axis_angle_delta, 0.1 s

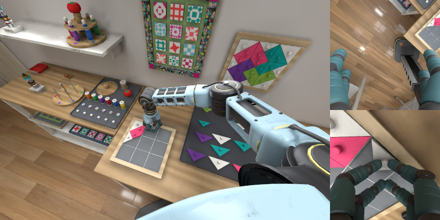R 493 -101 50, -10 0 -100, 8 -100 0, 7, tips 19 -12 131, 19 12 131, -19 6 130, -19 -5 130. L 472 392 552, 0 0 -100, 0 -100 0, 112, tips 19 66 131, 19 -66 131, -19 -66 131, -19 66 131. Base. Head -21 52. Camera 124 -26 685, 57 -22 -79, -36 -93 0

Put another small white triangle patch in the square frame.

right position: 0.1 0.0 -0.6; gripper: 0.0; thumb: 0.0 0.8 -0.3; index: 0.0 -1.2 -0.5; middle: 0.0 -1.0 -0.5; ring: 0.0 0.9 -0.4
left position: 0.0 0.0 0.0; rotation: 0.66 -0.75 0.04 0.1
base: 0.0 0.0 0.0
